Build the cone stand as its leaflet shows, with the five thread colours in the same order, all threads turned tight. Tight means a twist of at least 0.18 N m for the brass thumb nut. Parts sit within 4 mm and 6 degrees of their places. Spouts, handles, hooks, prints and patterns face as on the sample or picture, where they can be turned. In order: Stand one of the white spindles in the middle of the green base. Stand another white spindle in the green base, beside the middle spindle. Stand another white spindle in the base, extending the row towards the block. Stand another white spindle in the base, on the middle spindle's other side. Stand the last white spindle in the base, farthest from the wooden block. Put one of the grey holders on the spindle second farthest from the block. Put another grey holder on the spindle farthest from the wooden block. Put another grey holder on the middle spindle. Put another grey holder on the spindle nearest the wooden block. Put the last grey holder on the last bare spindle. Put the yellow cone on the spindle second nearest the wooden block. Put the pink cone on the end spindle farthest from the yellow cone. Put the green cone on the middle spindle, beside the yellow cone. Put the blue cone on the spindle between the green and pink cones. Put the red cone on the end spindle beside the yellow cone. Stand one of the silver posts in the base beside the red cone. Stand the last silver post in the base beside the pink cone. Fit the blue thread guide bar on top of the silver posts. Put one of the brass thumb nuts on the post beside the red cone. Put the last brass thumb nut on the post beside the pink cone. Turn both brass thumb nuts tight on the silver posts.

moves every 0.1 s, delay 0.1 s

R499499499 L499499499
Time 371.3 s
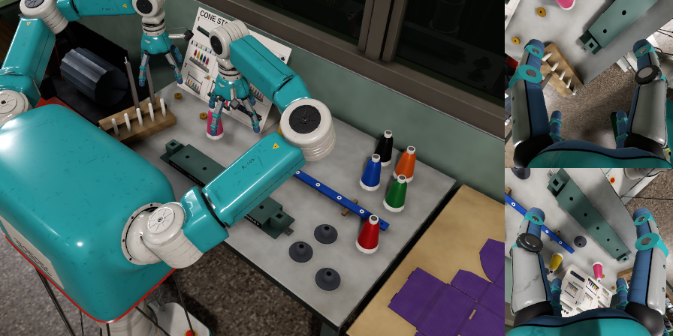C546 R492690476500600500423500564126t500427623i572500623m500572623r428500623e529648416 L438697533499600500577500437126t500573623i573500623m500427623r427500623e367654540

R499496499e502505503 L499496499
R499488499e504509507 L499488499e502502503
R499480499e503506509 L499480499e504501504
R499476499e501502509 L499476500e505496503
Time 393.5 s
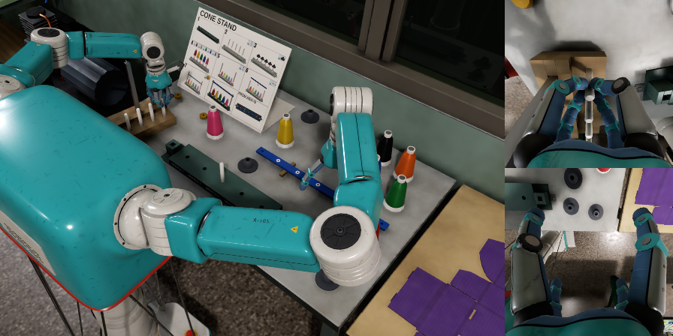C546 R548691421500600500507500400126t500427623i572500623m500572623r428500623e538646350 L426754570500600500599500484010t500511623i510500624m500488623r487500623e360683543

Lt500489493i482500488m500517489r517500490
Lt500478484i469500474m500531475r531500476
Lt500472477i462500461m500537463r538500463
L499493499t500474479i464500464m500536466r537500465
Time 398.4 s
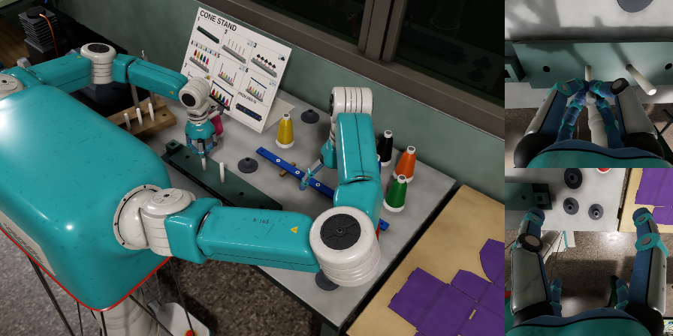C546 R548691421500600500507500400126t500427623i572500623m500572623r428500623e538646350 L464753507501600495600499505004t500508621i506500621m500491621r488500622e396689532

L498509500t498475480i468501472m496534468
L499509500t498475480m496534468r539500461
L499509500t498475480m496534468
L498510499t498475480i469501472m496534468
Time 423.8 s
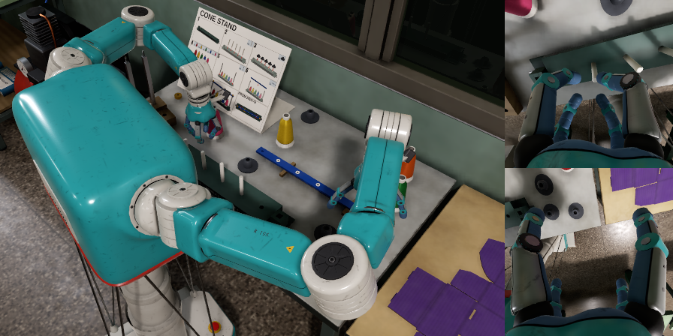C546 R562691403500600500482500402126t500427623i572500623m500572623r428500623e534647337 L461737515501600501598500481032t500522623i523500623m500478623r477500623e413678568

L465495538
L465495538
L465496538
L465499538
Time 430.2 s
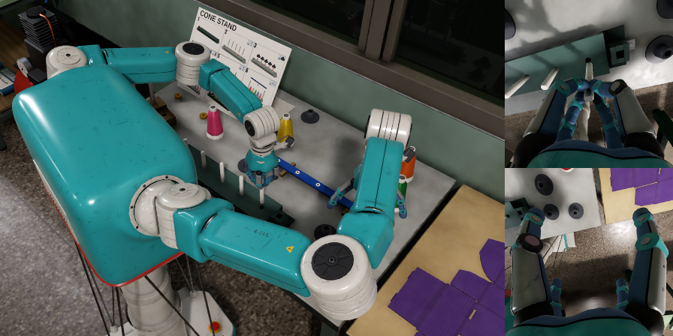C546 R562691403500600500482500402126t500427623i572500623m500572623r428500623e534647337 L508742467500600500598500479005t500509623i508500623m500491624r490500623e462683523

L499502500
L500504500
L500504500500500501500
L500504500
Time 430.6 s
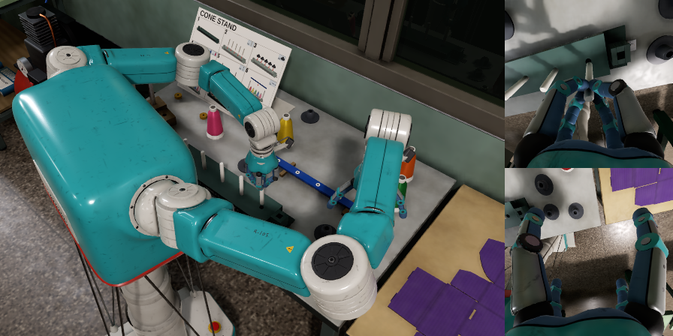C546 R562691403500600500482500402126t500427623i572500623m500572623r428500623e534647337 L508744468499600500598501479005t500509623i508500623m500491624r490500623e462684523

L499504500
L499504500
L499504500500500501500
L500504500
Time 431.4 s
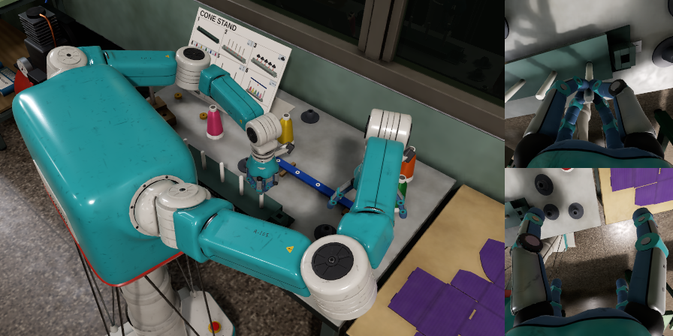C546 R562691403500600500482500402126t500427623i572500623m500572623r428500623e534647337 L508749468498600500598502479005t500508623i508500623m500491624r490500623e461686522

L500505500
L499506500
L499507500
L499508500
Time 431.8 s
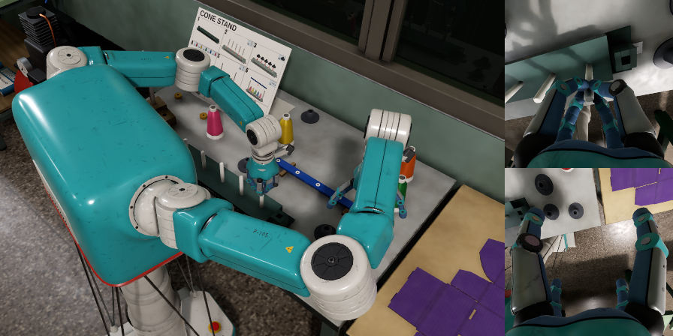C546 R561691403500600500482500402126t500427623i572500623m500572623r428500623e534647337 L508750468498600500598502479005t500508623i508500622m500491623r490500623e461687521

L499509500
L499510500
L499510500
L499509500
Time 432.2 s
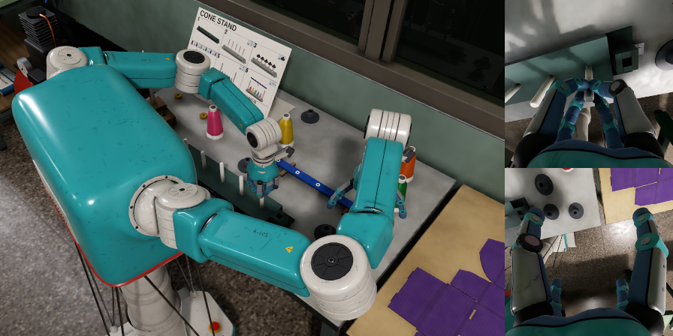C546 R561691403500600500482500402126t500427623i572500623m500572623r428500623e534647337 L508752468498600500598502479005t500508623i508500622m500491623r490500623e461688521

L499509500
L499510501
L499510501
L499510500
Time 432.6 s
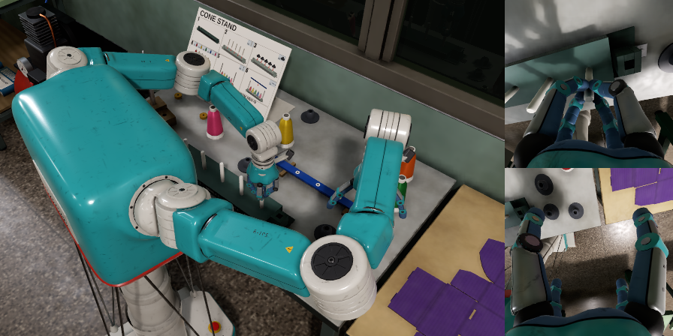C546 R561691403500600500482500402126t500427623i572500623m500572623r428500623e534647337 L508754468498600500598502479004t500508622i508500622m500491623r490500623e461689521

L499512500
L499514500
L499499500
hold
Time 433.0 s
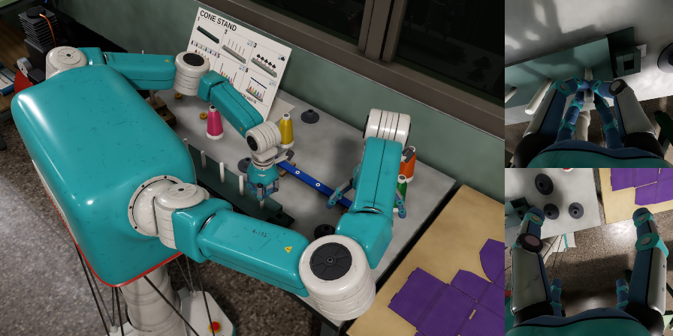C546 R561691403500600500482500402126t500427623i572500623m500572623r428500623e534647337 L508754468498600500598502479005t500509622i508500622m500491623r490500623e461689521

hold
hold
hold
L500500500
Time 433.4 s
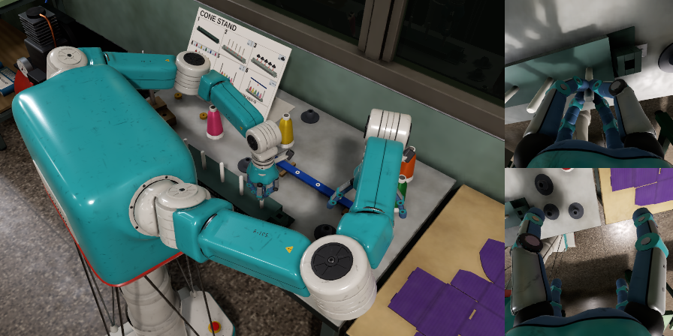C546 R561691403500600500482500402126t500427623i572500623m500572623r428500623e534647337 L508754468498600500598502479005t500508622i508500622m500491623r490500623e461689521

R498508501t500508500i492500500m500492500r508500500e500497499 L499500500t500484490i478500485m500524484r523500485
R495523503500499500500t500512500i488500500m500488500r512500500 L499501500t500501500i499500500m500501500r501500500
R493537505500497500500t500511500i489500500m500489500r511500500 Lt500501500i501500500m500499500r499500500
R491547506500495500500t500509499i490500499m500490499r510500499 L499501500t500502500i502500500m500498500r498500500
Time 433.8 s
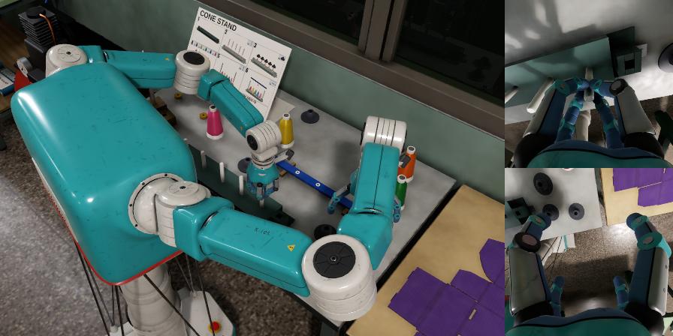C546 R560700405500600500484500401110t500438624i561500624m500561624r439500624e535648337 L508754468498600500598502479008t500511623i510500623m500489624r489500623e461689521

R491551507500494500500t500506500i490500500m500490500r510500500 L499500500t500503499i503500499m500497499r497500499
R490552507500493500500t500505500i489500500m500489500r511500500 Lt500508499i508500499m500491499r493500499
R489552508500493500500t500505500i488500500m500488500r512500500 L499490499t500517500i517500500m500483499r483500499
R489552508501494500500t500506500i489500500m500489500r511500500 L500477499t500522501i523500501m500478500r478500500
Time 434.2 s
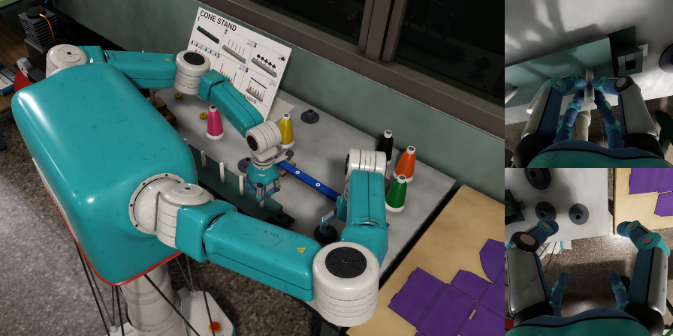C546 R556724408500600499495499400090t500446623i549500623m500549623r451500623e538656340 L508753468498600500598502479025t500519622i517500622m500481623r482500622e461688521

R490552507501494500500t500508500i489500500m500489500r511500500 L497470504t500516501i518500501
R490552507500494499500t500508500i488500500m500488500r512500500e510522513 L490471513
R490547507500495499500t500509500i490500500m500490500r510500500e510522513 L484473523
R492539506500496500500t500508500i495500500m500495500r505500500 L478473531
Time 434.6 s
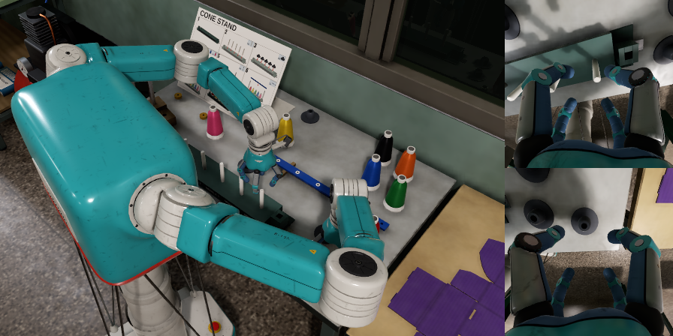C546 R552747412500600500503500400068t500455623i536500624m500536624r464500624e542666345 L504741473498600500598502479057t500535623i535500623m500465623r465500623e459682529

R494526504t500512500i496500500m500496500r504500500 L474473535500500500500
R497510502t500504499i492500498m500492498r508500498 L472474537
Rt500514496i477500492m500477492r523500492 L472475538500500500500
Rt500503499i497500499m500497499r503500499 L472476538
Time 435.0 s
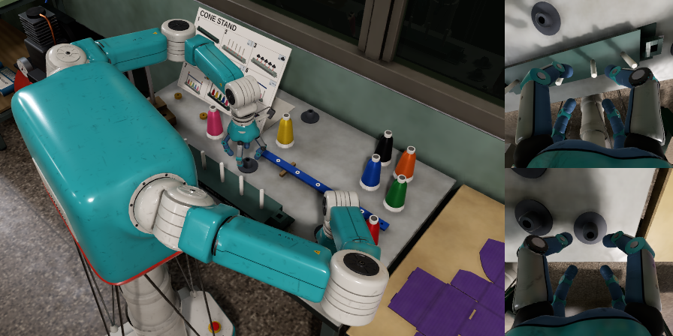C546 R550754413500600500505500400047t500466622i526500621m500526621r474500621e543671347 L493730490499600500598501479058t500535623i535500623m500464623r464500623e448675546

Rt500501501i507500502m500507502r493500502 L472476538
L472476538500500500500
Rt500499501 L472477538
L472478538
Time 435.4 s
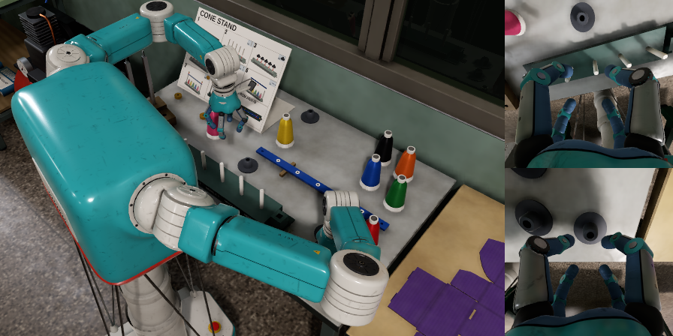C546 R550754413500600500505500400051t500467623i532500623m500532623r468500623e543671347 L480720506499600500598501479058t500535623i535500623m500464623r464500623e432669560

L471479539
L470481539
L470482540500501500500
L470482540
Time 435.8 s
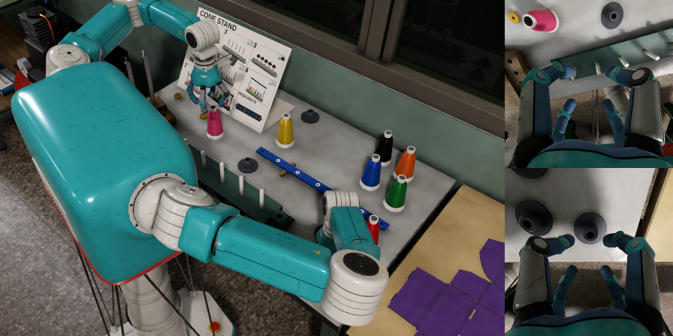C546 R550754413500600500505500400052t500467623i533500623m500533623r467500623e543671347 L467712524499600500598500478058t500535623i535500623m500464623r464500623e411664569

L470483540
L469483539501500500500
L469483539
L470482539
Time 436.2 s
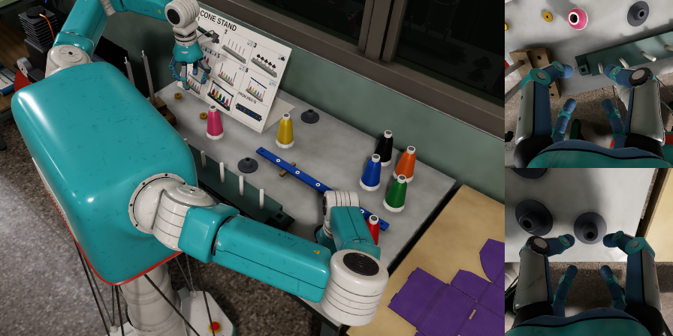C546 R550754413500600500505500400052t500467623i533500623m500533623r467500623e543671347 L454705541500600500598500478058t500535623i535500623m500464623r464500623e389658571

L470482540500500500500
L470483540
L472484536
L477486529
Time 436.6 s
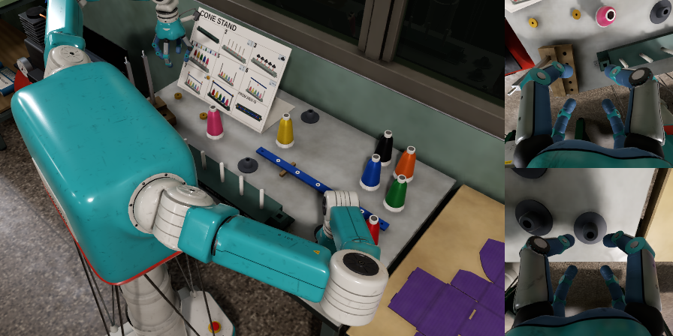C546 R550754413500600500505500400052t500467623i533500623m500533623r467500623e543671347 L441698558500600500598500478058t500535623i535500623m500464623r464500623e370652568

L484491520
L493496509
hold
hold
